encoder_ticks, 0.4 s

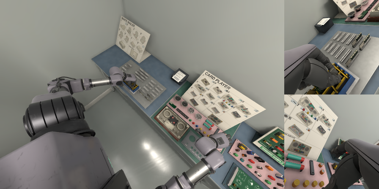R joints 12 -4 90 150 47 -156, 619 -189 138, 34 -19 -92, 88 -27 38, 96, tips 15 -12 123, 26 105 124, 5 106 125, -16 106 122, -40 102 103. L joints -26 53 104 52 -37 0, 371 480 91, -3 -5 -100, -98 18 2, 0, tips 22 -35 126, 21 -51 125, 5 -34 70, -11 -33 67, -26 -32 63. Torso joints 578. Base. Camera 193 51 869, 23 36 -90, 84 -55 0
2185,2000,3070,3759,2581,273,96,15,-12,123,26,105,124,5,106,125,-16,106,122,-40,102,103,1756,2649,3228,2641,1625,2048,0,22,-35,126,21,-51,125,5,-34,70,-11,-33,67,-26,-32,63,578,0,0,2048

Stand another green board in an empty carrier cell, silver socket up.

2186,2000,3070,3759,2581,273,96,15,-12,123,26,105,124,5,106,125,-16,106,122,-40,102,103,1771,2624,3209,2642,1617,2018,0,21,-44,123,20,-45,123,5,-34,71,-11,-32,67,-25,-32,62,578,0,0,2048
